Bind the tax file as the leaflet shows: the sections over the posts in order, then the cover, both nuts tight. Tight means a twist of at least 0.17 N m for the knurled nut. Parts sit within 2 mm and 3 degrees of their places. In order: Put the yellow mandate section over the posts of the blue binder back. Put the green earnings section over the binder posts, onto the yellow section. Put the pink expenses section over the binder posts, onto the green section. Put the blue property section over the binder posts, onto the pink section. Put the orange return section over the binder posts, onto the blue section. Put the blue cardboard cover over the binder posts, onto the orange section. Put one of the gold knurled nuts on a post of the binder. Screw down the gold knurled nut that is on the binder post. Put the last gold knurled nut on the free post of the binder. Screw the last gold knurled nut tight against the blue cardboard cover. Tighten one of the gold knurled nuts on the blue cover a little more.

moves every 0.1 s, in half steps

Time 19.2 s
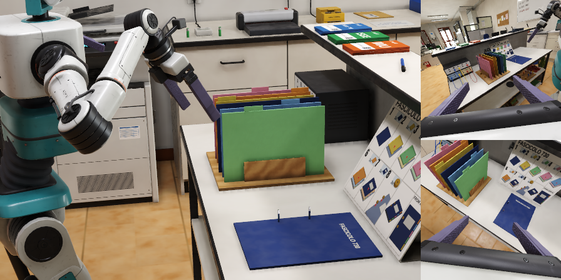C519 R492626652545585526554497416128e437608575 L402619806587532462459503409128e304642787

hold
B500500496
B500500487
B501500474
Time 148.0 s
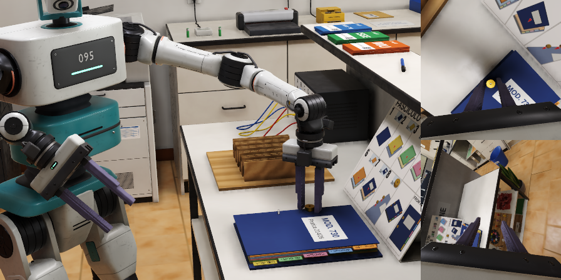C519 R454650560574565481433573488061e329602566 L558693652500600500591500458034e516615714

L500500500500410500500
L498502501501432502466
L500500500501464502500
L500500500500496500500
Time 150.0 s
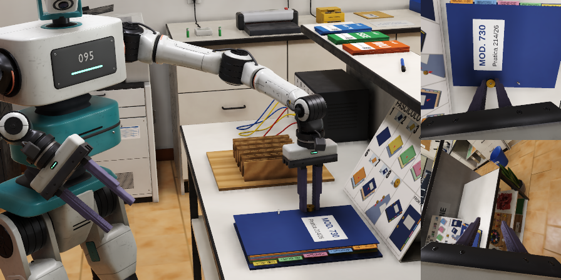C519 R454650560574565481433573488061e329602566 L558693653500600501402500481024e516613713

L501500497498606501500
L501500497498606501500
L501500497498606501500
L499500498498606501500
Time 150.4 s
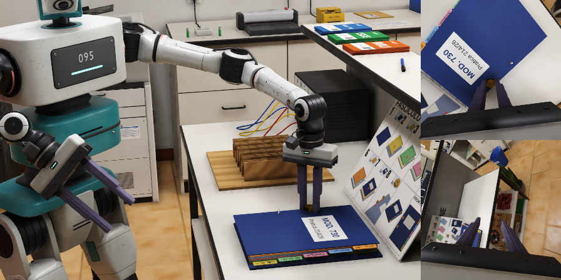C519 R454650560574565481433573488061e329602566 L559693653500600500419500558024e516613713

L499500498500606500500
L499500498500606500500
L499500498500606500500
L499500498500608500500
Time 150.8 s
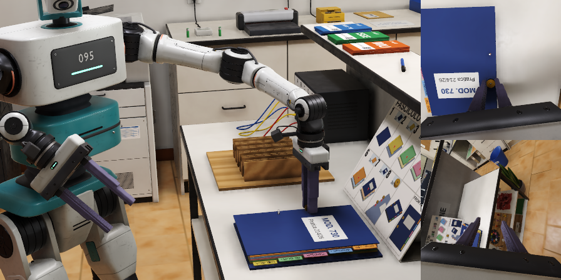C519 R454650560574565481433573488061e329602566 L559693653500600500487500599024e516612713

L499500498500608500500
L499500498500602500500
L497500499500586500500
L498500501500566500500
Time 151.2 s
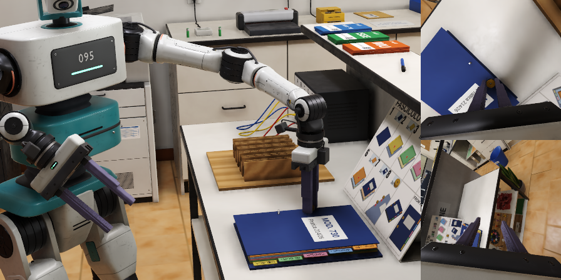C519 R454650560574565481433573488061e329602566 L559693653500600500555500584024e516612713

L498500501500544500500
L500500500500528500500
L500500500500518500500
L500500500500510500500
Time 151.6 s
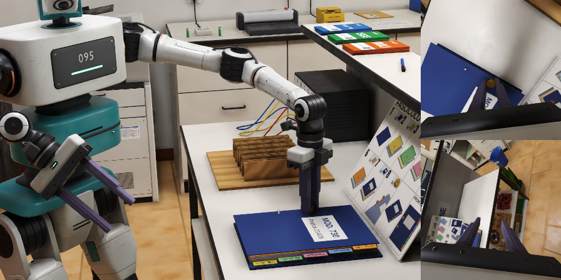C519 R454650560574565481433573488061e329602566 L559693652500600500571500571024e516611713

hold
hold
L500500500500498500515
L500500500500492500511
L500500500500470500500
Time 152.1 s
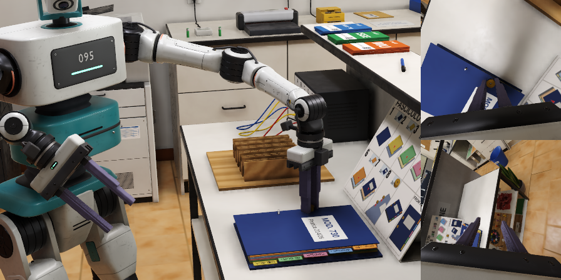C519 R454650560574565481433573488061e329602566 L559693652500600500569500572024e516611713

L500500500500444500500
L500500500500418500500
L498500501500400500500
L498500501500394500500
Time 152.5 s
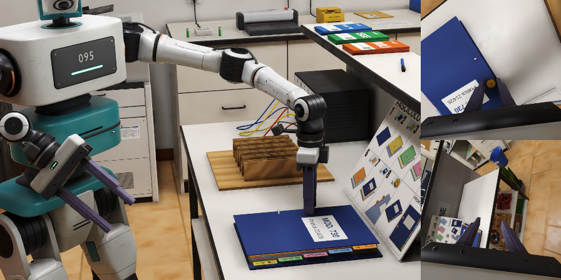C519 R454650560574565481433573488061e329602566 L558693652500600500518500598035e516612713

L500500500500392500500
L502500499500392500500
L500500500500392500500
L500500500500392500500
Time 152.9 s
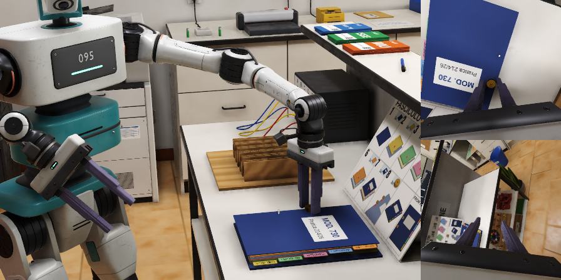C519 R454650560574565481433573488061e329602566 L558693652500600500440500580035e516612713

L500500500500392500500
L500500500500392500500
L500500500500392500500
L500500500500392500500
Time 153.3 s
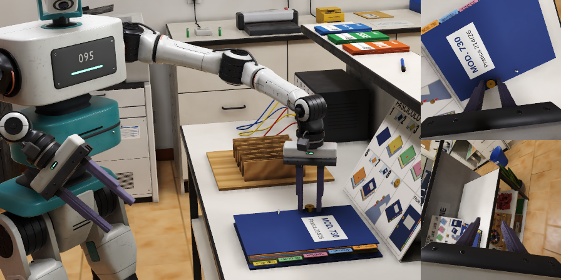C519 R454650560574565481433573488061e329602566 L558693652500600500400500509035e516613713

L500500500500392500500
L501500502499392498500
L501500502499392498500
L500500500500392500500
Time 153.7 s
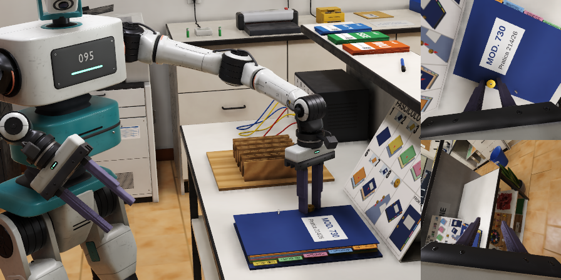C519 R454650560574565481433573488061e329602566 L558693653500600500426500433035e516614714

L499500498500392500500
L499500498500392500500
L500500500500392500500
L500500500500392500500
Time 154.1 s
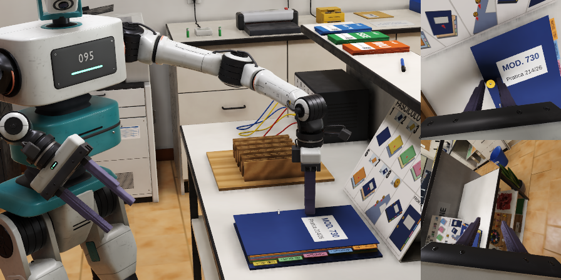C519 R454650560574565481433573488061e329602566 L558693653500600500500500400035e516614713

L500500500500392500500
L500500500500392500500
L500500500500392500500
L500500500500392500500
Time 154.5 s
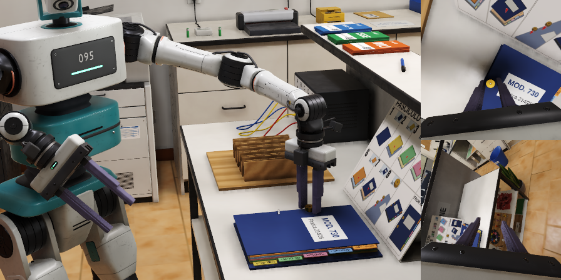C519 R454650560574565481433573488061e329602566 L558693652500600500574500433035e516615713

L501500502500396500500
L500500500501410502500
L500500500501430502465
L500500500500464500500
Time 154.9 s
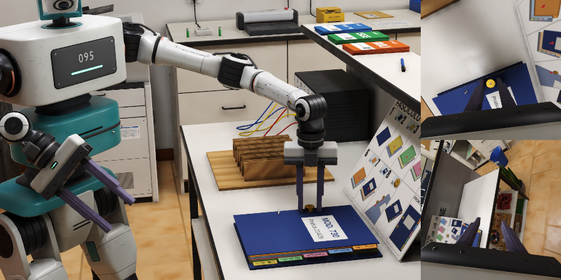C519 R454650560574565481433573488061e329602566 L558693652499600500600501494035e515616713

L500500500500496500500
L500500500500528500500
L500500500500556500500
L500500500500582500500
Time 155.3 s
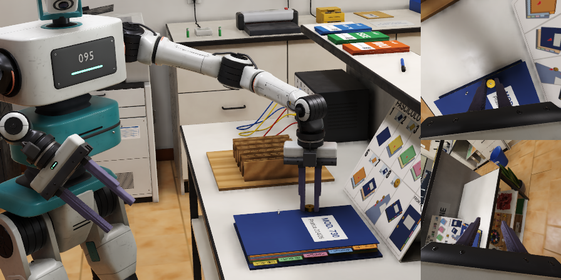C519 R454650560574565481433573488061e329602566 L558693652499600500597501477023e515616713

L500500500499598498500
L500500500499604498500
L500500500500606500500
L502500499500606500500
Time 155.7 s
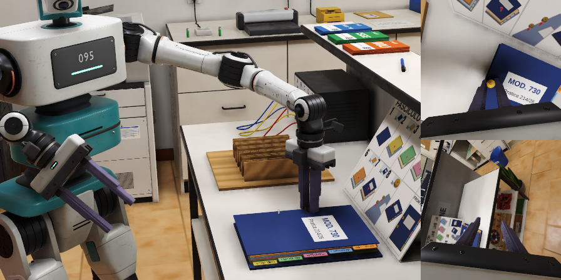C519 R454650560574565481433573488061e329602566 L558693653500600500553500415022e516615713

L502500499500606500500
L502500499500606500500
L502500499500606500500
L502500499500606500500
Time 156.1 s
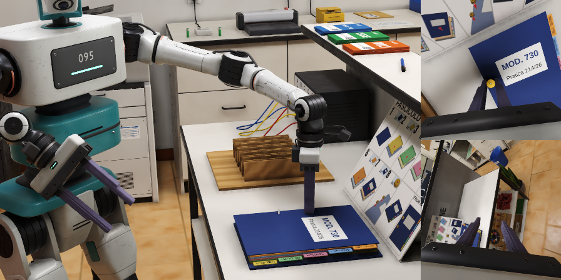C519 R453650560574565481433573488061e329602566 L558693653500600500475500403022e516614713

L502500499500606500500
L501500497498606501500
L501500497498606501500
L501500497498608501500
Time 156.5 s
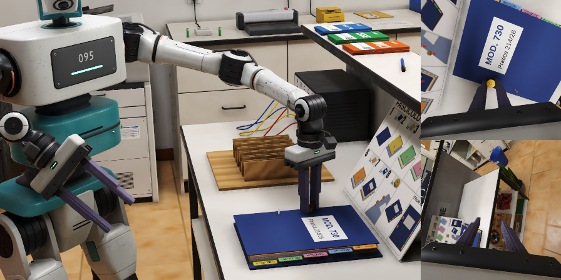C519 R453650560574565481433573488061e329602566 L558693653500600501412500452022e516614713

L501500497498608501500
L501500497498606501500
L501500497498606501500
L499500498498606501500
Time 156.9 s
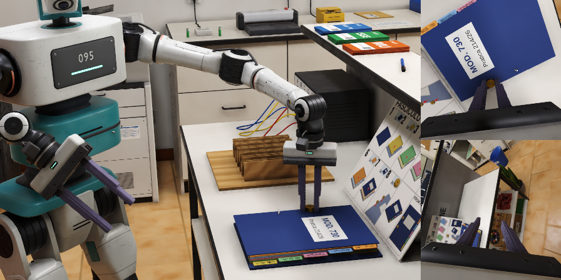C519 R453650560574565481433573488061e329602566 L558693653500600500405500531022e516613713

L499500498500606500500
L499500498500608500500
L499500498500608500500
L499500498500608500500
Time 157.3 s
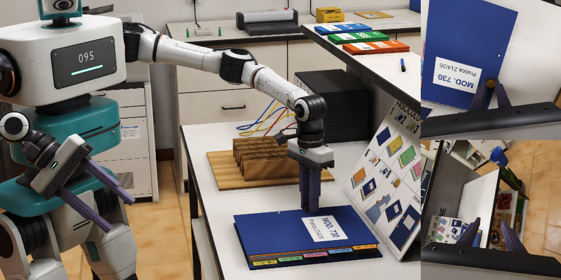C519 R454650560574565481433573488061e329602566 L559693653500600500457500590022e516612713

L499500498500608500500
L499500498500608500500
L499500498500604500500
L499500498500588500500
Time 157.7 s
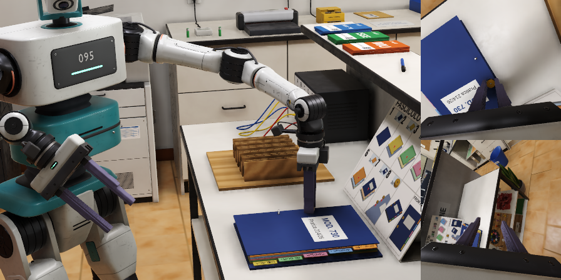C519 R454650560574565481433573488061e329602566 L559693653500600500535500594022e516612713

L500500500500568500500
L500500500500548500500
L500500500500532500500
L500500500500520500500
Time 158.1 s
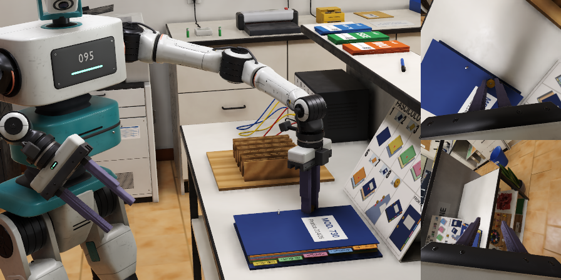C519 R454650560574565481433573488061e329602566 L558693653500600500567500574022e516612713

L500500500500512500500
hold
hold
L500500500500504500523
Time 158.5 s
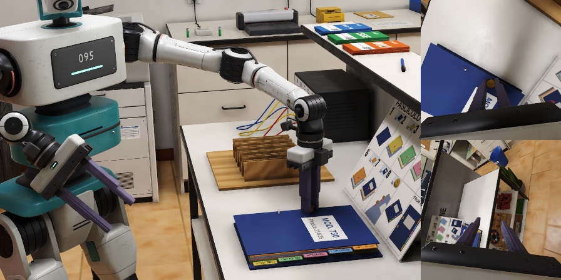C519 R454650560574565481433573488061e329602566 L558693653500600500570500571022e516612713

hold
hold
hold
hold
hold
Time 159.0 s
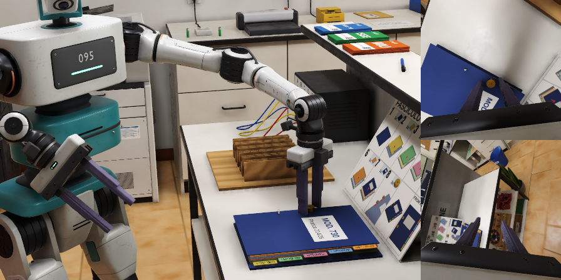C519 R454650560574565481433573488061e329602566 L558693652500600500571500570045e516612713

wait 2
L500498500
L500492500
L500484500
L499470504500498500500
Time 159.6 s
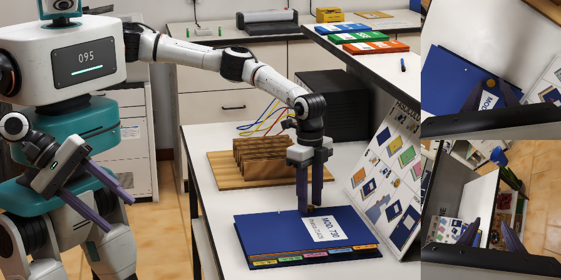C519 R454650560574565481433573488061e329602566 L558692653500600500571500570045e517611714

L498458513502496499500
L497456535503492497500
L495458556504486494500
L495464582506480494500
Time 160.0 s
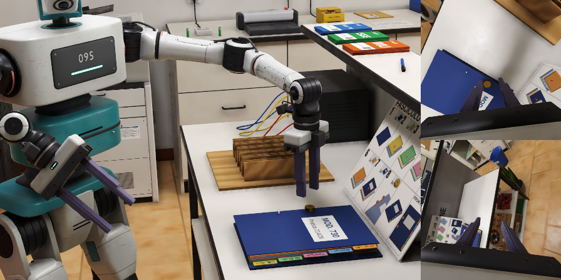C519 R454650560574565481433573488061e329602566 L558682660503600502566496575045e519606723

L494470597508476493500
L493474606508474491500
L491474608510474491500
L491474608510474492500
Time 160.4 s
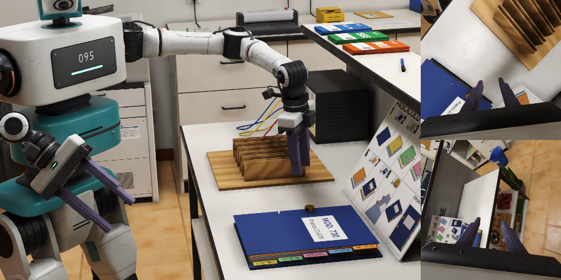C519 R454650560574565481433573488061e329602566 L556676683510599509550487586045e517602744

L491474606510474492500
L491474606510474491500
L491474606510474491500
L491474606510472491500
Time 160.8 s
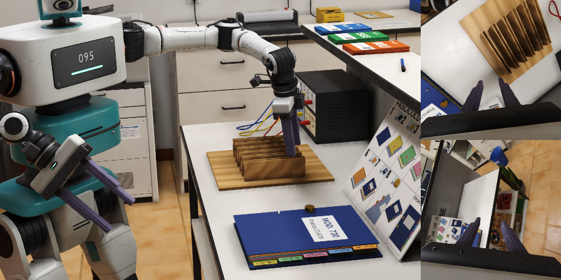C519 R454650560574565481433573488061e329602566 L554670706515597518531478593045e511599762

L491478600508472493500
L493484587504470494500
L493492574503468495500
L492502559499466496500
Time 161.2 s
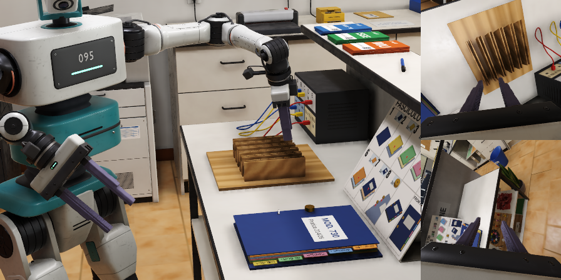C519 R454650560574565481433573488061e329602566 L552666726515596525507474596045e504597774

L494508546497464497500
L495512542496464499500
L496512539493464498500
L496510539493462498500
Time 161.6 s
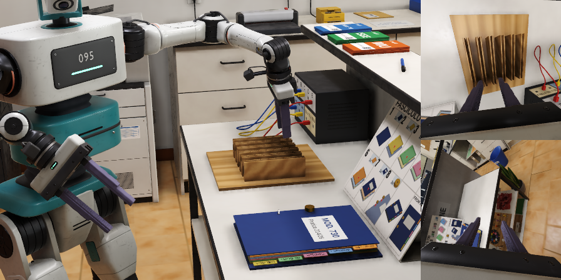C519 R454650560574565481433573488061e329602566 L551668736510597524480478595045e499597780

L496510539493462498500
L496512539493464498500
L496512539495464497500
L494512540495464497500
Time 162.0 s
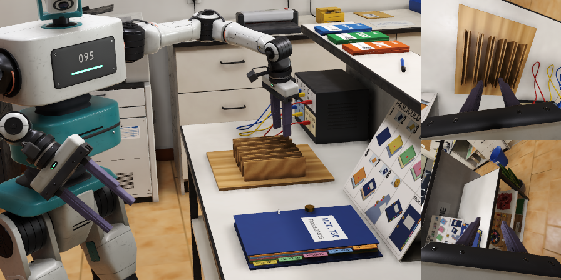C519 R454650560574565481433573488061e329602566 L550671745505598521453483587045e495596784

L496512539493464498500
L496512539492464496500
L495510537492464496500
L495510537493462498500
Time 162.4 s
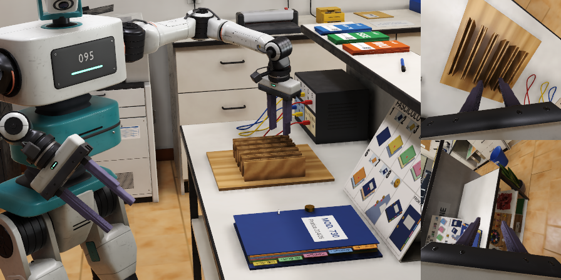C519 R454650560574565481433573488061e329602566 L549673753502599517430489571045e490595788

L495512537493462498500
L496512539495464497500
L498510539495464497500e480502515
L497510537493464498500e480502515
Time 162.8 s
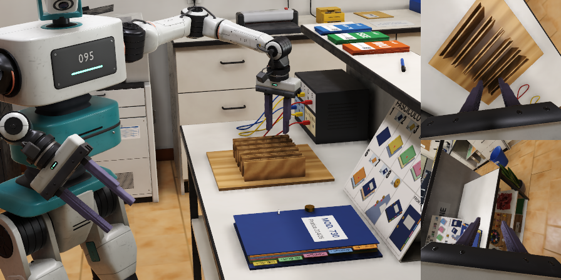C519 R454650560574565481433573488061e329603566 L548676762499599512413493548045e486595792

L497510537492464496500e478498516
L496512539492464496500e478496516
L496512539493464498500e481500513
L497510537495464497500
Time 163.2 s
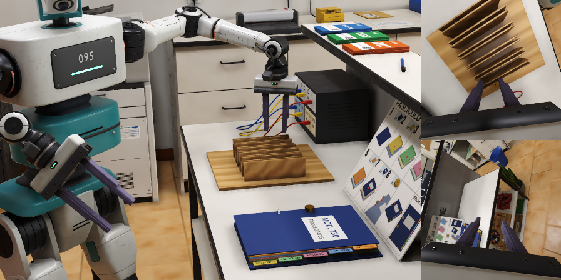C519 R454650560574565481433573488061e329603566 L547678770498600506403497522045e481594795

L497510537495462497500
L497510537493464498500
L499510534493470498500
L500508525497476497500
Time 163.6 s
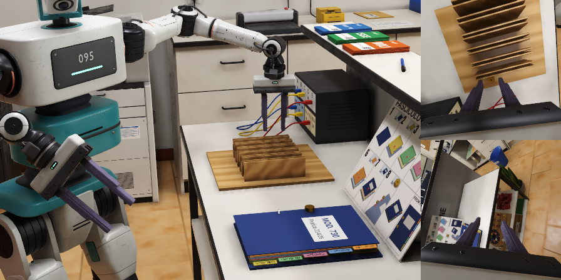C519 R454650560574565481433573488061e329603566 L547681778499600501400499495045e477594797

L499504517497484499500
L499502509497492499500
hold
hold
